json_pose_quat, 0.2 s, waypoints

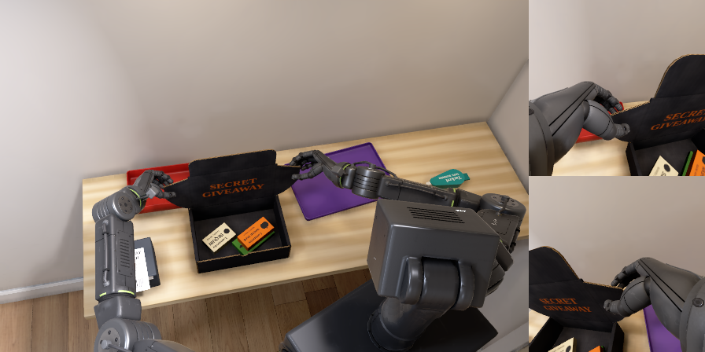R 534 -203 994, 41 75 -52, 88 -48 0, 25, tips 13 21 104, 18 57 105, 3 58 105, -10 58 102, -23 60 92. L 649 97 995, -16 -67 -72, -97 23 0, 24, tips 13 -21 105, 18 -58 105, 3 -57 105, -10 -58 102, -23 -60 92. Base. Camera -7 291 2054, 45 -33 -83, -54 -84 4
{"right": {"position": [0.534, -0.203, 0.994], "rotation": [0.252, -0.749, -0.444, -0.422], "gripper": 0.025, "thumb": [0.013, 0.021, 0.104], "index": [0.018, 0.057, 0.105], "middle": [0.003, 0.058, 0.105], "ring": [-0.010, 0.058, 0.102], "little": [-0.023, 0.060, 0.092]}, "left": {"position": [0.649, 0.097, 0.995], "rotation": [0.292, 0.577, -0.727, 0.230], "gripper": 0.024, "thumb": [0.013, -0.021, 0.105], "index": [0.018, -0.058, 0.105], "middle": [0.003, -0.057, 0.105], "ring": [-0.010, -0.058, 0.102], "little": [-0.023, -0.060, 0.092]}, "base": [0.000, 0.000, 0.000]}

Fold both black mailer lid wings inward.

{"right": {"rotation": [0.252, -0.748, -0.445, -0.422], "gripper": 0.023, "thumb": [0.012, 0.021, 0.104], "index": [0.018, 0.058, 0.105], "middle": [0.002, 0.058, 0.105], "ring": [-0.010, 0.059, 0.102]}, "left": {"position": [0.649, 0.096, 0.994], "rotation": [0.293, 0.576, -0.728, 0.229]}}
